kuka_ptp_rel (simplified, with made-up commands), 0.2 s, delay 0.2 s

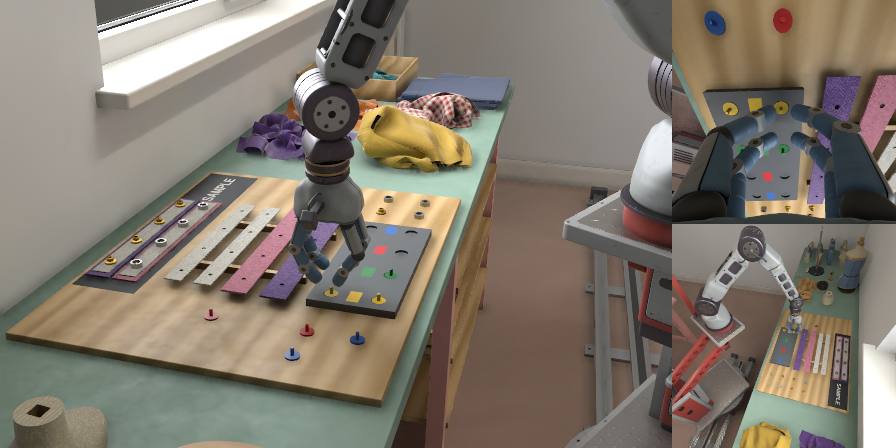R joints 44 40 116 -13 26 29, 607 -357 60, -9 -5 -99, 47 -88 0, 15, tips 18 -15 146, 18 16 146, -18 15 146, -18 -15 147. Torso joints 417. Base. Camera 1322 362 581, -65 -64 -41, -71 71 0

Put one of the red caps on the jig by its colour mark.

PTP_REL {A1 -2.32, A2 0.93, A3 -1.65, A4 3.29, A5 0.14, A6 -0.62}
GRIP(15.2)
